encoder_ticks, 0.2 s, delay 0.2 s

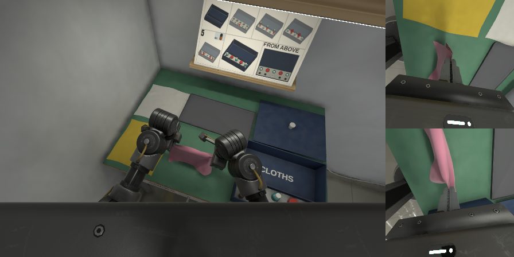R joints -4 -3 -21 113 -11 -100 -39, 382 -93 120, 15 10 -98, 94 -34 11, 2. L joints 8 -3 -25 100 -1 -102 96, 449 85 120, 11 -4 -99, 93 -34 12, 2. Torso joints 939. Base. Head 0 60. Camera 117 0 818, 50 0 -87, 0 -100 0
2004,2014,1808,3334,1917,907,1603,2,2143,2009,1763,3186,2037,885,3143,2,939,0,0,2048,2049,2730

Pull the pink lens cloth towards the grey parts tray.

1995,2006,1821,3374,1919,896,1585,0,2145,1998,1780,3217,2000,858,3162,6,938,0,0,2048,2050,2730
